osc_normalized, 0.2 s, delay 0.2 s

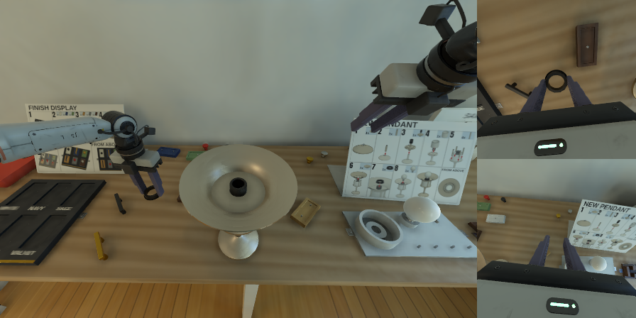R 533 -311 343, 57 -5 -82, -10 -100 0, 36. L 556 304 76, 1 0 -100, -15 -99 0, 54. Base. Head 0 39. Camera 156 0 543, 78 0 -63, 0 -100 0

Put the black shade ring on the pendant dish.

[0.000, 0.000, 0.000, 0.000, 0.000, 0.000, 0.44, 0.001, -0.007, 0.293, 0.000, 0.002, 0.123, 0.31, 0.000, 0.000, 0.000, 0.000, 0.000]
